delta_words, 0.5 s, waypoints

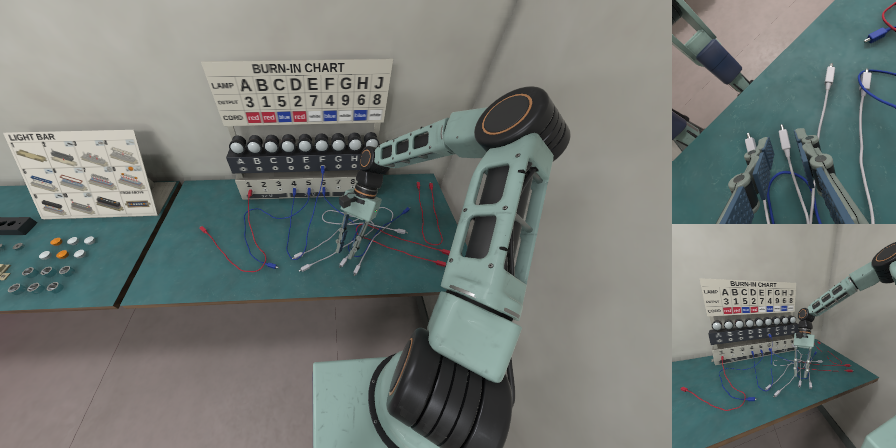R 32 650 444, -26 86 -43, -85 0 52, 30. Camera 708, 0 77 64, 100 0 0

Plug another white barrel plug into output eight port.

R right 2 near 2 cw 2
